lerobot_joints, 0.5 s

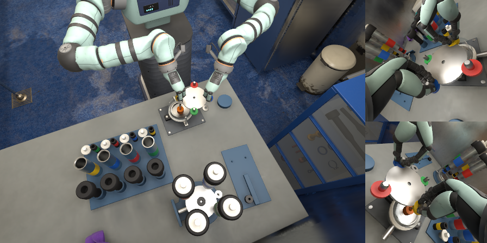R joints 90 50 -65 113 86 -103 109, 546 -70 925, 0 0 -100, 100 7 0, 3, tips 12 30 104, 20 45 105, 5 47 105. L joints 86 46 -56 92 96 -76 35, 591 36 926, 0 0 -100, -65 76 0, 3, tips 13 -30 104, 21 -45 105, 5 -46 106. Torso joints 168. Base. Camera 941 -194 1578, -40 13 -91, 36 93 -2
{"right_j1.pos": 90.2, "right_j2.pos": 50.5, "right_j3.pos": -64.8, "right_j4.pos": 112.7, "right_j5.pos": 86.0, "right_j6.pos": -103.2, "right_j7.pos": 109.2, "right_grip.pos": 4, "right_thumb_x.pos": 12.3, "right_thumb_y.pos": 30.1, "right_thumb_z.pos": 104.2, "right_index_x.pos": 20.0, "right_index_y.pos": 45.3, "right_index_z.pos": 104.8, "right_middle_x.pos": 4.7, "right_middle_y.pos": 46.5, "right_middle_z.pos": 105.2, "left_j1.pos": 85.6, "left_j2.pos": 45.6, "left_j3.pos": -56.1, "left_j4.pos": 92.0, "left_j5.pos": 96.2, "left_j6.pos": -76.2, "left_j7.pos": 35.0, "left_grip.pos": 4, "left_thumb_x.pos": 12.9, "left_thumb_y.pos": -30.2, "left_thumb_z.pos": 104.3, "left_index_x.pos": 20.9, "left_index_y.pos": -44.9, "left_index_z.pos": 104.7, "left_middle_x.pos": 5.2, "left_middle_y.pos": -46.3, "left_middle_z.pos": 105.7, "t1.pos": 168.0, "forward.pos": 0.0, "left.pos": 0.0, "turn_left.pos": 0.0}

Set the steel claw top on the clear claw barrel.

{"right_j1.pos": 95.0, "right_j2.pos": 55.0, "right_j3.pos": -71.2, "right_j4.pos": 118.4, "right_j5.pos": 95.3, "right_j6.pos": -115.4, "right_j7.pos": 135.9, "right_grip.pos": 0, "right_thumb_x.pos": 12.7, "right_thumb_y.pos": 43.1, "right_thumb_z.pos": 99.9, "right_index_x.pos": 18.3, "right_index_y.pos": 38.6, "right_index_z.pos": 102.0, "right_middle_x.pos": 4.5, "right_middle_y.pos": 39.1, "right_middle_z.pos": 101.5, "left_j1.pos": 88.9, "left_j2.pos": 32.7, "left_j3.pos": -53.9, "left_j4.pos": 74.6, "left_j5.pos": 106.7, "left_j6.pos": -78.3, "left_j7.pos": 9.3, "left_grip.pos": 0, "left_thumb_x.pos": 14.6, "left_thumb_y.pos": -45.1, "left_thumb_z.pos": 98.8, "left_index_x.pos": 18.8, "left_index_y.pos": -38.4, "left_index_z.pos": 102.0, "left_middle_x.pos": 4.5, "left_middle_y.pos": -37.9, "left_middle_z.pos": 101.4, "t1.pos": 168.1, "forward.pos": -0.2, "left.pos": 0.1, "turn_left.pos": 0.0}
